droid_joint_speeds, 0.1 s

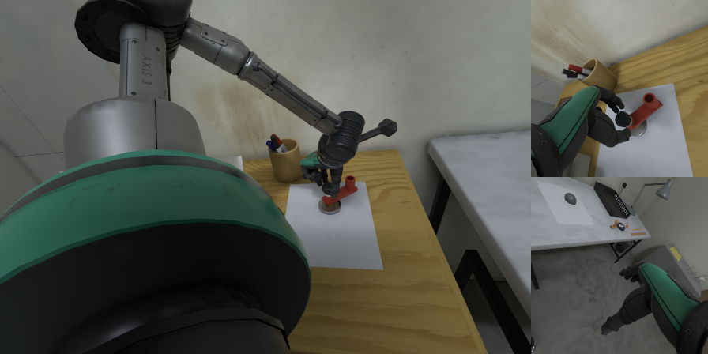R joints 52 121 -19 133 105 -58 33, 409 -331 265, 0 0 -100, 100 0 0, 96, tips 15 -12 123, 21 106 124, 4 106 125, -13 107 122, -28 104 102. L joints 1 127 -20 125 70 -64 132, 385 489 52, 0 0 -100, -10 -100 0, 40, tips 15 -19 124, 24 -74 125, 7 -74 126, -10 -40 66, -21 -39 60. Torso joints 173. Base. Head 67 32. Camera 130 83 461, 20 78 -59, 90 -39 -20

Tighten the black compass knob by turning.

[0.00, 0.00, 0.01, 0.00, 0.00, -0.01, 0.00, 0.00, 0.000, 0.000, 0.000, 0.000, 0.000, 0.000, 0.000, 0.000, 0.000, 0.000, 0.000, 0.000, 0.000, 0.000, 0.000, -0.01, 0.00, 0.02, -0.01, 0.01, 0.00, -0.01, 0.66, 0.001, -0.019, 0.000, 0.000, 0.019, 0.000, 0.000, 0.024, 0.000, 0.000, 0.000, 0.000, 0.000, 0.000, 0.000, -0.002, 0.000, 0.000, 0.00, 0.00, 0.00]
